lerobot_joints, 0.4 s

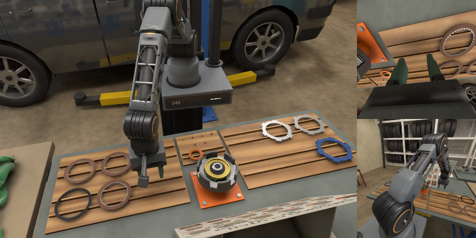R joints 18 43 88 0 49 -24, 553 -160 99, 0 0 -100, 9 -100 0, 45. Torso joints 541. Base. Camera 1009 -102 673, -77 5 -64, 11 99 -5
{"j1.pos": 18.1, "j2.pos": 43.2, "j3.pos": 87.7, "j4.pos": 0.3, "j5.pos": 49.0, "j6.pos": -23.6, "grip.pos": 48, "t1.pos": 540.8, "forward.pos": 0.0, "left.pos": 0.0, "turn_left.pos": 0.0}

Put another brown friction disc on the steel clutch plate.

{"j1.pos": 26.5, "j2.pos": 52.4, "j3.pos": 78.3, "j4.pos": 0.1, "j5.pos": 49.0, "j6.pos": -31.8, "grip.pos": 48, "t1.pos": 540.8, "forward.pos": 0.0, "left.pos": 0.0, "turn_left.pos": 0.0}
